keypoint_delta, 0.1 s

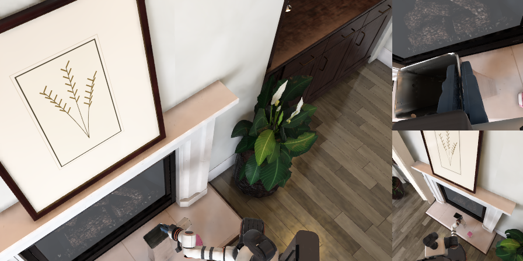R -100 2041 773, -63 61 48, 69 15 71, 8. Camera 2574, 3 82 56, 100 -3 0

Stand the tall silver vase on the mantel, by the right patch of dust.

R502481500503497506492495495
